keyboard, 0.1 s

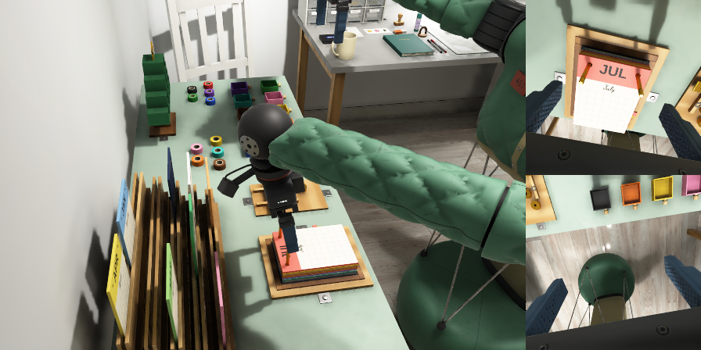R 160 370 1025, 0 100 0, -24 0 97, 110. L 47 575 582, 19 98 3, -16 0 99, 110. Camera 684, 1 62 78, 100 -1 0

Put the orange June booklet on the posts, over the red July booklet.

L> a5 r6 w4 k1 j4
